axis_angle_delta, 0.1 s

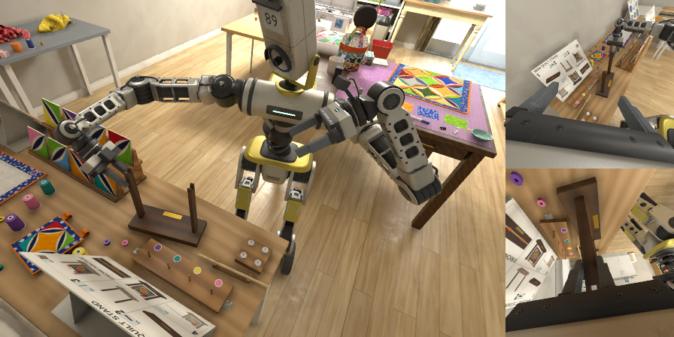R 389 -431 1010, 0 71 -71, -100 0 0, 25. L 362 57 1278, 33 -78 -53, -94 -22 -25, 110. Base. Camera 888 47 1659, -72 -12 -69, -24 97 8

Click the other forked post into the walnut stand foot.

right position: 0.0 0.0 -0.5; rotation: 0.91 -0.41 -0.03 0.1; gripper: 1.5
left position: 0.0 0.0 0.0
base: 0.0 0.0 0.0
